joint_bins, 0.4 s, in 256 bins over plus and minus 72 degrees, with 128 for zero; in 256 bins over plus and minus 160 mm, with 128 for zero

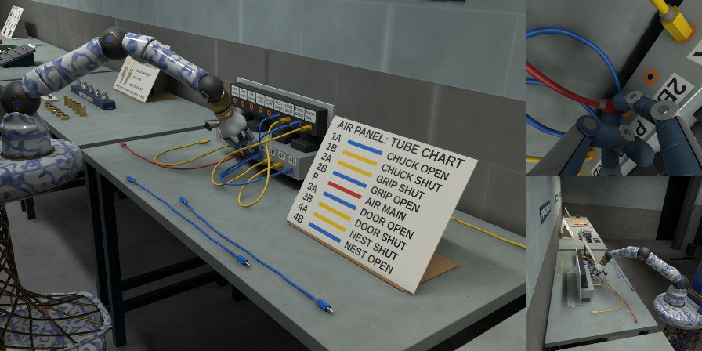R joints 25 55 -31 67 61 51 -74, 630 -390 76, 51 -1 -86, 86 0 51, 17, tips 0 28 101, 11 0 144, -11 -1 143. Torso joints 524. Base. Camera -287 -1720 609, 56 75 -36, 81 -59 2

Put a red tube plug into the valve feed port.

128 128 128 128 128 128 128 55 128 128 130 153 132 136 105 132 136 128 128 128 128
